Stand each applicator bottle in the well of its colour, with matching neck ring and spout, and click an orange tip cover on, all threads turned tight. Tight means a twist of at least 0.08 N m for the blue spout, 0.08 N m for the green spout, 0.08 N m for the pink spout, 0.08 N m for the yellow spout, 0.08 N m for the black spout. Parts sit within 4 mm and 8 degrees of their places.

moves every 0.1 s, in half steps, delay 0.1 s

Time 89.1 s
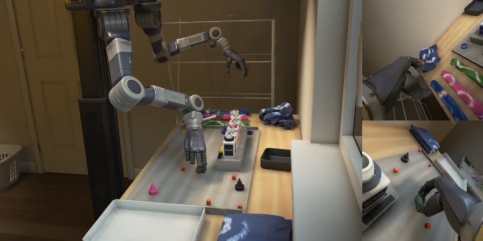C518 R510650587500600500507500400029t515524624i524566626m507568625r490540561l479539556e451574568 L565606756500600500411500546059t515491624i524416625m507416625r490460566l478461560e469575779

R538414566500472500500t502511498m499494498l500500498e550482501
R545422578500468500500t502512497i499493498r500501497l500500498e564484510
R548430585500464500500t502514497m500493498l500501498e570484518
R549438587500460500500i498492498r500501498l500501498e572484526
R550444589500460500500r500501498e574480530
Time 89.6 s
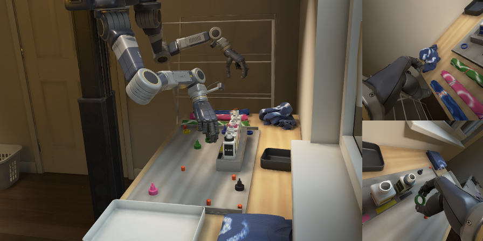C518 R522629607499600499536500407029t515523624i524566626m506568625r490541558l479540552e466569569 L565606756500600500411500546059t515491624i524416625m507416625r490460566l478461560e469575779

R551450591502460499500t501512497i499493498m499494498l500501499e575478536
R555456593502458499500t501514497r499501499e570476541
R555462595502458499500i499492498r499502499e568474546
R554470596502458499500t501511498i499495499m500495498e563474549
R554478596502458499500t501512498i499494499e556476552
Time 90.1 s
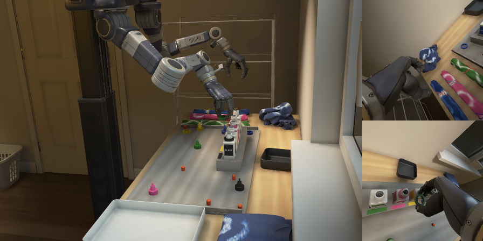C518 R536617630499600499566500425029t515523624i524566626m506568625r490542556l478541551e486563580 L565606756500600500411500546059t515491624i524416625m507416625r490460566l478461560e469575779

R554494592500458500500t501513497i499493498m500494498e547480552
R548510581501462497500t501515497i499492498e536486549
R529526553501476497500
R513534525502488499500
R503526505t501514497
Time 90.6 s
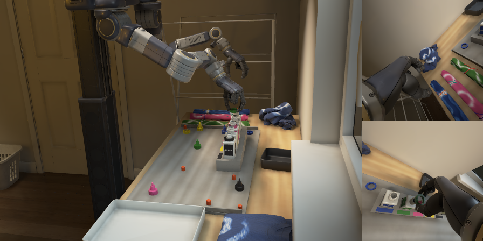C518 R550618654499600499588500453028t515523624i524566626m506568625r490543556l478541551e497559593 L565606756500600500411500546059t515491624i524416625m507416625r490460566l478461560e469575779

Rt500510498i499495499m500495499
hold
Rm500495498
Ri499494498
hold
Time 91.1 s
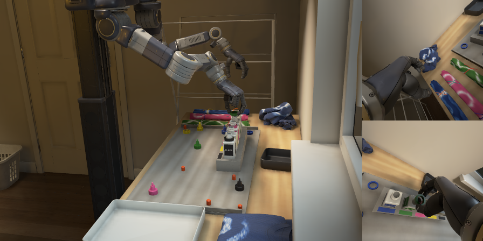C518 R550621654500600500589500454029t515523624i524566626m506568625r490543556l478541551e497560594 L565606756500600500411500546059t515491624i524416625m507416625r490460566l478461560e469575779

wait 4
R496498497
hold
hold
hold
R498504496
R498508496499500498500
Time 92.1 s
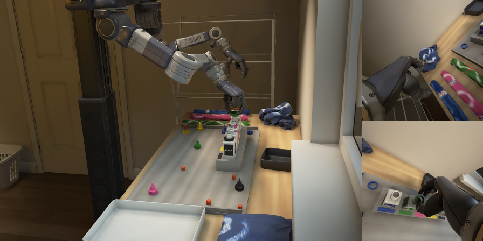C518 R550621654500600500589500454029t515523625i524566625m506568625r490543556l478541551e497560594 L565606756500600500411500546059t515491625i524416625m507416625r490460566l478461560e469575779

R498514496
R497518499
R497520499
R497522499
R496522497
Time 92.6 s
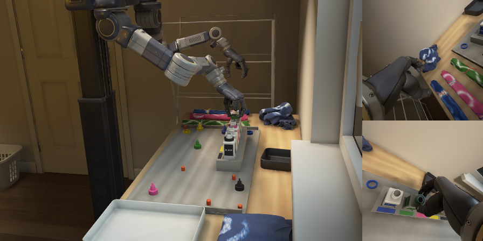C518 R550625654500600499589500454029t515523625i524566625m506568625r490543556l478541551e496562594 L565606756500600500411500546059t515491624i524416625m507416625r490460566l478461560e469575779

R496518497e501502502
hold
hold
Rt502513497
Rt502514497i499494499m500494498
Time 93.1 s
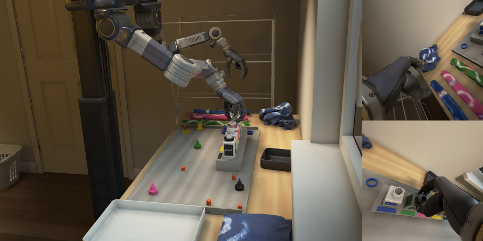C518 R550629654500600499589499454029t515523625i524566625m506568625r490543556l478541551e496563595 L565606756500600500411500546059t515491624i524416625m507416625r490460566l478461560e469575779

Rt502515497i499493499
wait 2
Rt501514497m500493498
R497502499
Re484524504
R497500499e468548507
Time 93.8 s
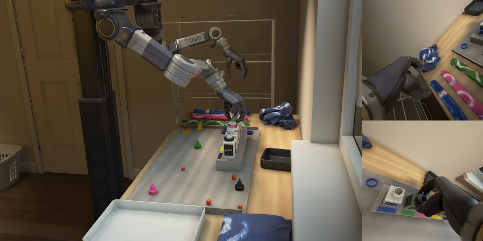C518 R550629654500600499589499454029t515523624i524566626m506568625r490543556l478541551e496563595 L565606756500600500411500546059t515491624i524416625m507416625r490460566l478461560e469575779

Re461554511
Re460552514
Re460550518
Re468538516
hold
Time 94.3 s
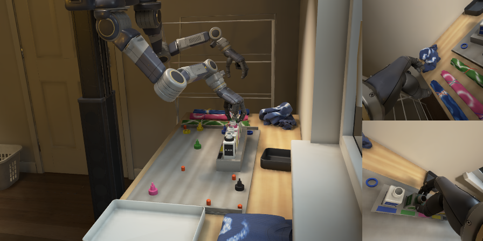C518 R550629654500600499589500454029t515523624i524566626m506568625r490543556l478541551e486576598 L565606756500600500411500546059t515491624i524416625m507416625r490460566l478461560e469575779

hold
hold
Rt500507499i499496499m500497499 L500482500
Rt500501500i500500501m500499500 L500468504
R499498498t500499500i500502500m500502500 L505476522
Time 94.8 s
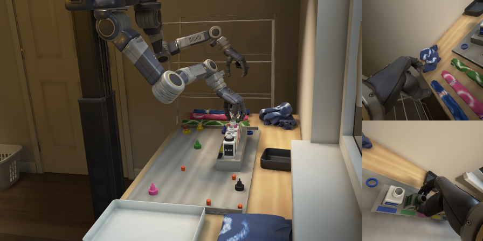C518 R550629654500600499589499454029t515523625i524566626m506568625r490543556l478541551e484578599 L565603756500600500411500546059t515491624i524416625m507416625r490460566l478461560e469574780

R499494498t500498500i500503500m500503500 L508494541
R497478499t500497500i500504499m500504500 L507514537
R496462500502496499500t500493500i500510499m500507500r500499502l500499502 L503528523
R487458509500482500500t500493500i500511499m500508500r501496503l500499504 L500522509
R474464520500464500500i500507500r500499505l500499503
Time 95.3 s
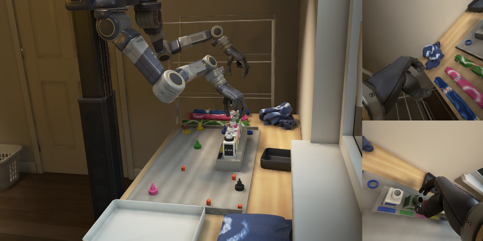C518 R550623654500600500590499456043t515517625i524575626m506575625r490542557l478541552e485578598 L567606764500600499411500546060t515491624i524416625m507416625r490460566l478461560e471573781

R460480532500442500500r500499503l501499505
R451494541500426500500r500501505e482492455
R448504547501420502500l501499504e485484454
R448510547501418502500r500500503l500500502e492480457
R446514548502416499500r500500502l500500501e501474462
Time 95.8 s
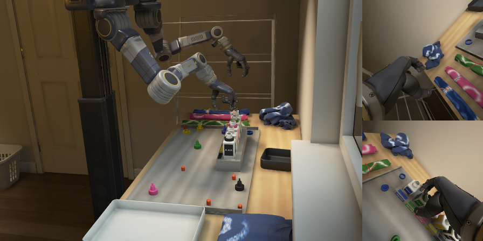C518 R538620665500600499598500517051t515514625i524580626m506579625r490541564l479539559e481575589 L567606764500600500411500546060t515491624i524416625m507416625r490460566l478461560e470573780

R446518548502418499500e513464469
R448518547501418502500t500501500r500499501
R447522545501418502500r500499501
R447524545501418502500
R449526546501418502500
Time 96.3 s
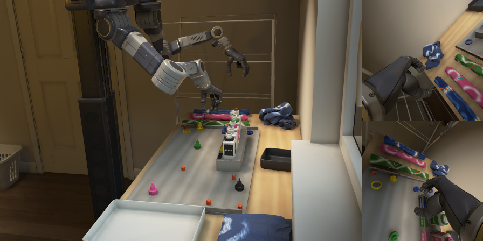C518 R524626678500600499557501582050t515514625i524580626m506579625r490540566l478539559e486565582 L567606764500600500411500546060t515491624i524416625m507416625r490460566l478461560e471573780

R452526547503420501500
R451526545503424501500
R451530545500424500500
R449532546500420500500
R448536547503418501500
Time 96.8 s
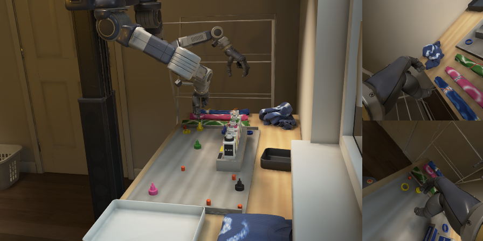C518 R511634691500600499486501599050t515514625i524580626m506579625r490540566l478539559e499556593 L567606764500600500411500546060t515491625i524416625m507416625r490460566l478461560e471573780

R449538544503420501500
R453544540502430499500e505524594
R461548533502440499500e504516590
R474546520500462500500
R489542505499484498500
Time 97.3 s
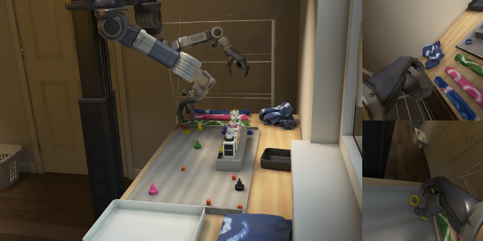C518 R499645702499600500431500572050t515514625i524580626m506579625r490540566l478539559e500565617 L567606764500600500411500546060t515491625i524416625m507416625r490460566l478461560e470573780

R496526497
R498510496502500499500
hold
hold
hold
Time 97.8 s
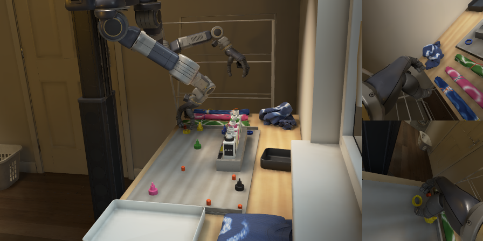C518 R498651702499600500426500567050t515514625i524580626m506579625r490540566l478539559e499568622 L567606764500600500411500546060t515491624i524416625m507416625r490460566l478461560e471573780

hold
R497508499t500503500i500496500m500497500
R497518499501502497500t500505500i500494500m500495500
R497522499t500505500i500494500m500495500
R497520499500500500500t500505500i500494500m500495500
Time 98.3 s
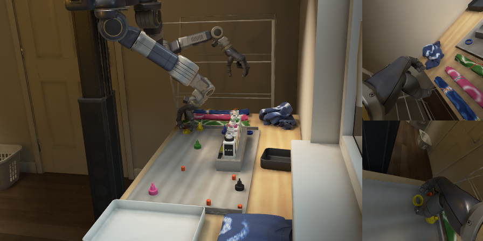C518 R498654703500600500427500568043t515518625i524575626m506575625r490540566l478539559e498569622 L567606764500600500411500546060t515491624i524416625m507416625r490460566l478461560e471573780

R497514499t500505500i500493500m500495500
R497508499t500505500i500493500m500495500
Rt500505500i499493500m500495500
Rt499501500i499493500m500495500
Rt500504499i499496499m500499499
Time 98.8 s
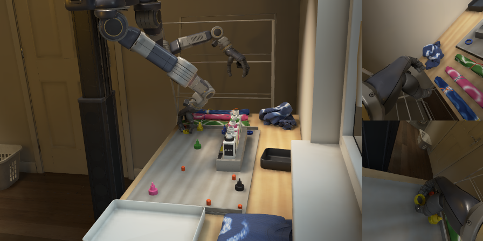C518 R498656703500600500426500568031t515522625i524567626m506569626r490540566l478539559e497570624 L567606764500600500411500546060t515491624i524416625m507416625r490460566l478461560e471573780

Rt500510498i499495498m500497499r500500499l501500499
Rt501516496i499494497m500496498r500500497l501500497
R499496498i499492498m500494498
R499478498t501515497r500500497l501500497
R501456493r500500497e517476480
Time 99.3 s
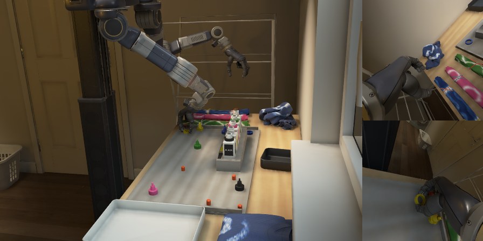C518 R498656703500600500427500568029t515524624i524566626m506568625r490540563l479539557e497570624 L567606764500600500411500546060t515491624i524416625m507416625r490460566l478461560e471573780

R511444469r500500497l500500498
R525440444
R541442418t502514497m499493498r500500497l500500498
R551448398e503468418
R554452391r500501498l500501498e497466419
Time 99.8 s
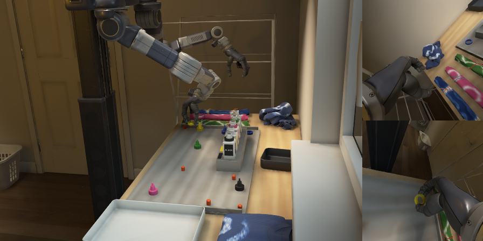C518 R506641689500600500427500568028t515524625i524566626m506568625r490540559l479539553e500563610 L567606764500600500411500546060t515491624i524416625m507416625r490460566l478461560e471573780

R556454390e491470426
R556456390e489470434
R555458389r499501499l500501499e488470441
R555460389e488470450
R557464388e488472459
